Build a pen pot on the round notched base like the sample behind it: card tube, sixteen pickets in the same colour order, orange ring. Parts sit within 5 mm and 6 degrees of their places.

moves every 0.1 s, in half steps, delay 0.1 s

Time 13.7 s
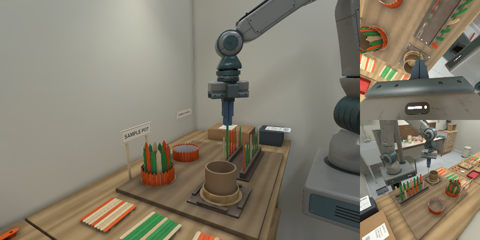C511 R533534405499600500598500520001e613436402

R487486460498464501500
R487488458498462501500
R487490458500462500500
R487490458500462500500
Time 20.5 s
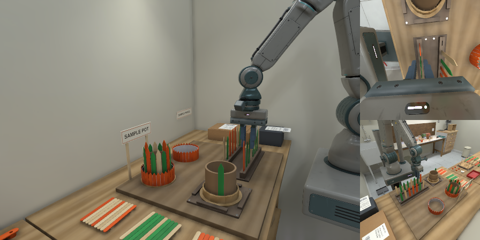C511 R554559421499600500414499552018e614436408

hold
hold
R500500500500500500482
hold
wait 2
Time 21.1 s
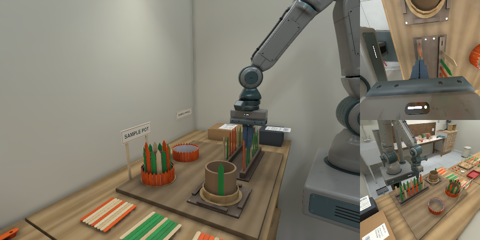C511 R554559421499600500414499552001e614436408

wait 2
R500478500
R498458501500498500500
R483446499500492500500
R465446496499482498500
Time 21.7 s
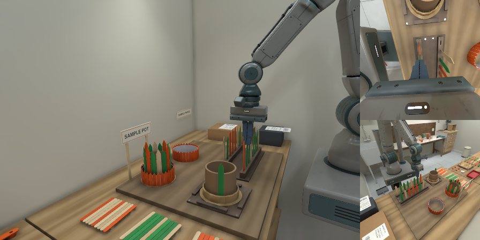C511 R554553421498600500414499550001e619435406

R453446490499474498500
R450446481500468500500
R450450470500464500500
R451456459500462500500
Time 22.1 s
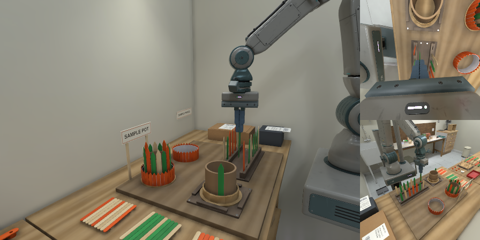C511 R544541418499600500405499532001e617435406

R452464450500464500500
R452470444500464500500
R454474441500464500500
R455478439498464501500
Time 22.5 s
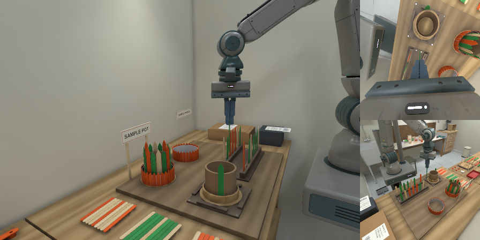C511 R533533407500600500400500505001e612436406

R455480439498464501500
R455484439500464500500
R454490437500464500500
R456498436499466503500
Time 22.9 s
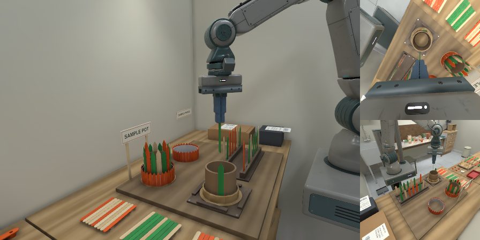C511 R524529393500600500402500478001e604438405

R459516440498466501500
R464536448500464500500e448520489
R476556464500464500500
R489568480500466500500
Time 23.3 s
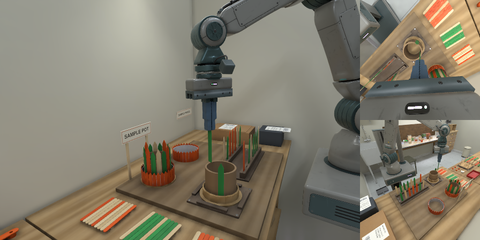C511 R515535381500600500412500453001e593443403

R501566496498478501500
R503556501499490503500
R504540501
R503526501
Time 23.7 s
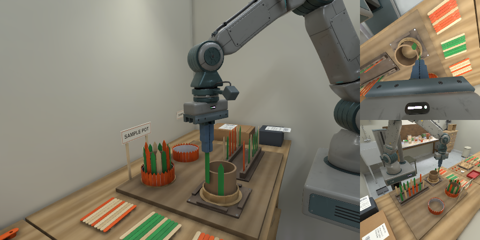C511 R515548380500600499419499441001e588445404

R501512502500500500500
hold
hold
hold
hold
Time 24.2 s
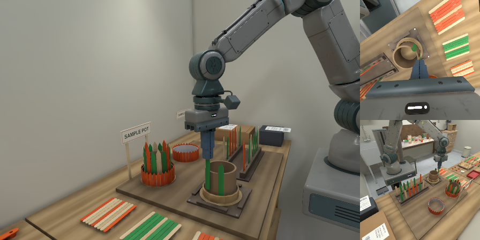C511 R515550380499600499419499441001e587446404

R504504501
R507508502
R505514503
R503518501
R500522500
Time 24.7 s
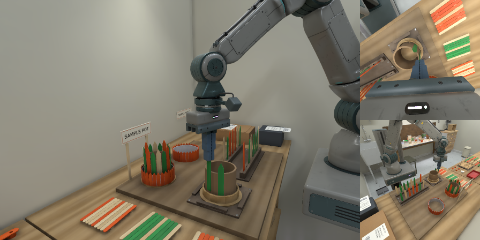C511 R516552380499600499419499441001e587446404

R500524500
R500522500
R500516500
hold
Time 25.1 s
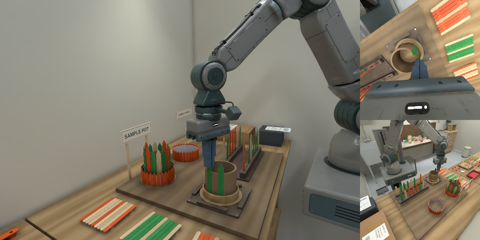C511 R516557380499600499419499441001e584447404

R501502502
hold
hold
R500500500500500500517
hold
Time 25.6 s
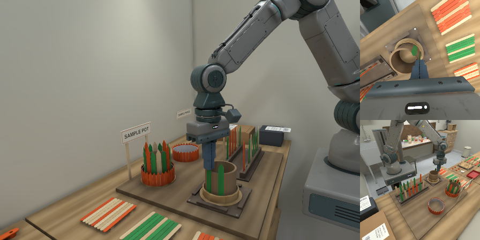C511 R516558380499600499419499441001e584447404

hold
hold
hold
hold
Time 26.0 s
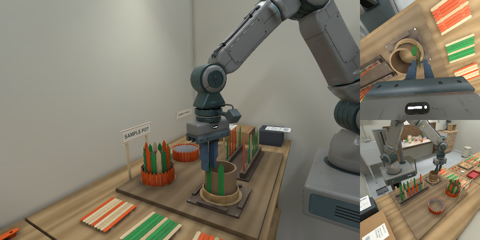C511 R516558380499600499419499441018e584447404

hold
R500478500
R503460503500502500500
R516456518500508500500
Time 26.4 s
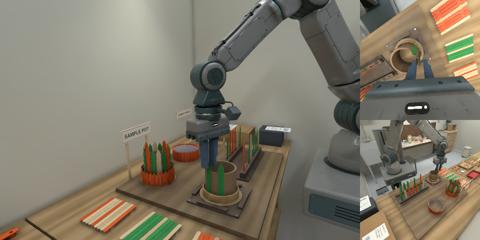C511 R516553381499600499419499441018e586446405

R530466534500516500500
R539480544500526500500
R543492547500534500500
R543496549500536500500
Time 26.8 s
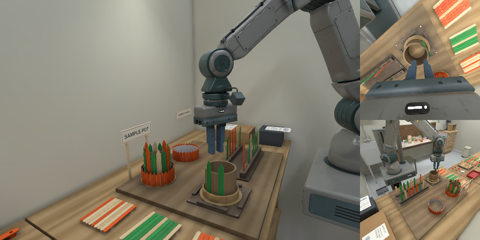C511 R524549389499600499410499457018e596441406

R544496551500536500500
R546496550500536500500
R546498550502536499500
R543498549501536497500
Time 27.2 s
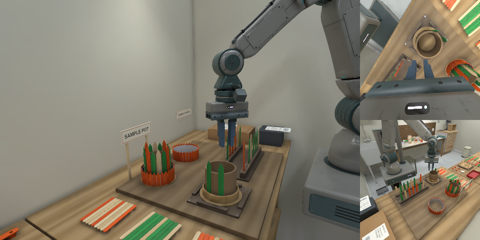C511 R533548400499600500402499483018e606438406

R543498549500536500500
R543496549500536500500
R546496550500536500500
R543498549500536500500
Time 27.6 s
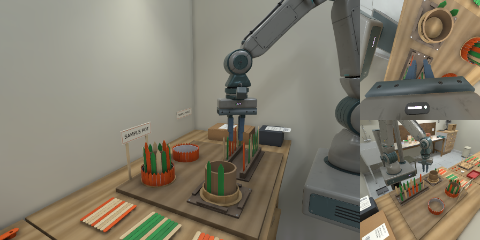C511 R543547411498600500400499510018e614436406

R543498549502536499500
R543500549502534499500
R543506549500534500500
R541516548500536500500
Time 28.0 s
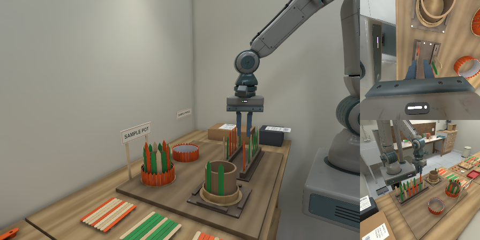C511 R552548421498600500406498535018e621434406

R538526540499534498500
R526538529499522498500
R516542518500510500500
R507536508
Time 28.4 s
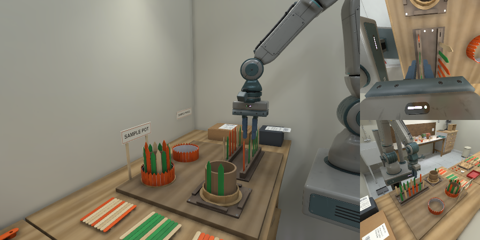C511 R558555428499600500414499551018e619435408

R503524501
R500512500
hold
hold
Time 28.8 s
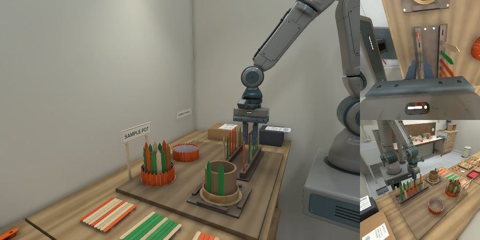C511 R558558428499600500414499551018e616435409

R500500500
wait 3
R500500500500500500482
hold
hold
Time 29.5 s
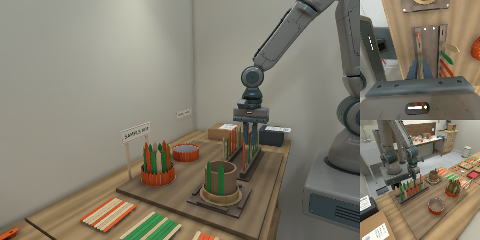C511 R558558428499600500414499551001e616435409

hold
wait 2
R500478500
R501458497
R508444487500502500500
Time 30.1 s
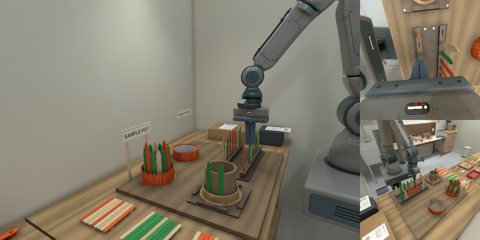C511 R558555428499600500414499551001e620435407

R512442473500506500500
R509448444500512500500
R501462418500516500500
R484478404499518498500
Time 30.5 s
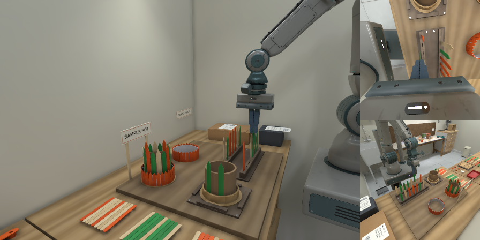C511 R560544419498600500417498556001e631434401

R467490404499520498500
R459496404500520500500
R454498403498520501500
R453498406498520501500
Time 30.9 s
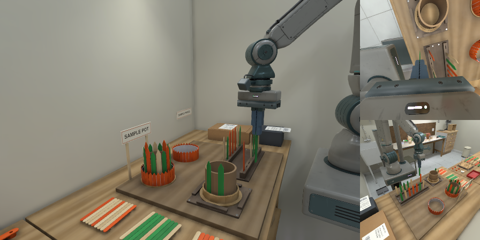C511 R553542398499600501426499568001e626434401

R446502410498520501500
R433508423498520501500
R424516440498518501500
R435528466498512501500
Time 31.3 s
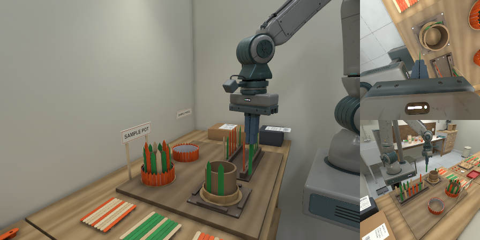C511 R540543380499600500437499578001e609437402

R455534485498506501500
R479530499
R492522501
R499512503501500502500
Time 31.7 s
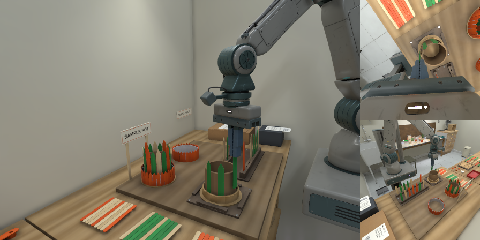C511 R532549377499600499440500580001e600440402

R501504502
hold
hold
hold
R499504503
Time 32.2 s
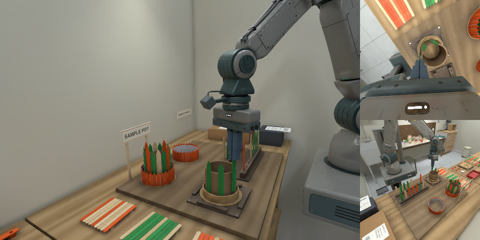C511 R532550377498600500440499580001e600440402

R497508505
R497514505
R499518503
R500522500
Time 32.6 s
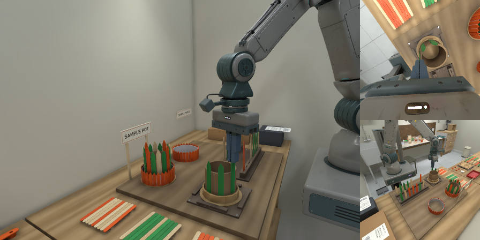C511 R531553378499600500440500580001e598440403

R500524500
R500522500
R500514500
R500506500
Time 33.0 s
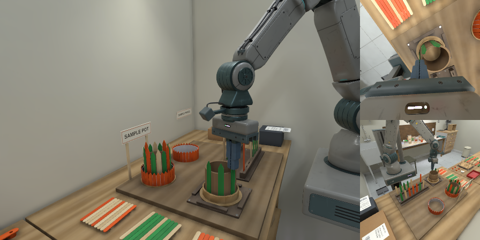C511 R531557378499600500440500580001e595442403

hold
hold
R501500502500500500517
hold
hold
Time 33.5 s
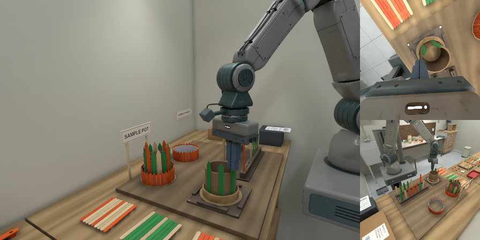C511 R531558378498600500440499580017e595442403

R500500500
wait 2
R500480500
R501460504
R504448524500494500500
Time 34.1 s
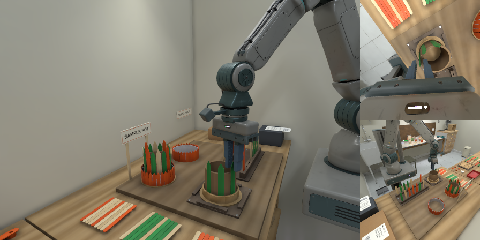C511 R531555378498600500440499580018e598440403

R510450549500488500500
R514468575500486500500
R517488591502484499500
R515500600501482497500
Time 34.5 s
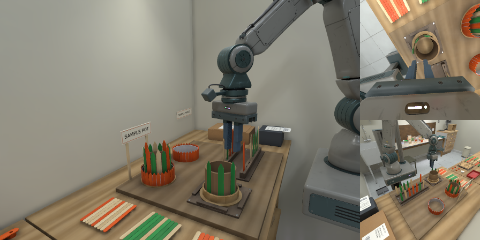C511 R534546390498600500434499575018e606438406

R515502600499482498500
R515500600500482500500
R515500600503482501500
R515500600502482499500
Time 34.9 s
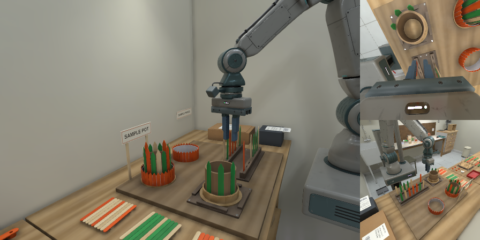C511 R537546412499600500424499565018e610437410

R515502600500482500500
R515516594500482500500
R514532582502484499500
R510544556502490499500
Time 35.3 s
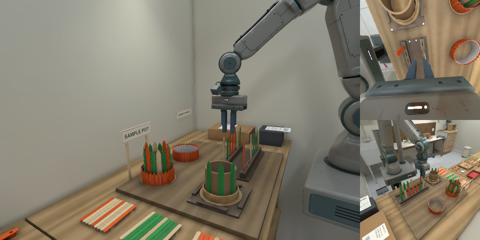C511 R540549433499600500416499555018e609438416

R505548530500494500500
R501538510
R499524503
R499510498
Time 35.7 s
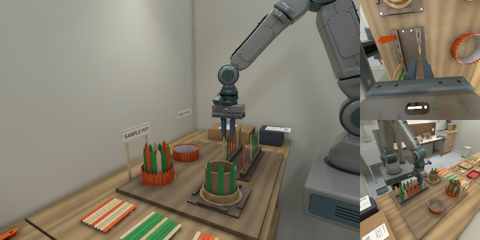C511 R541558439499600500414499551018e604440420

hold
hold
hold
hold
R500500500500500500482
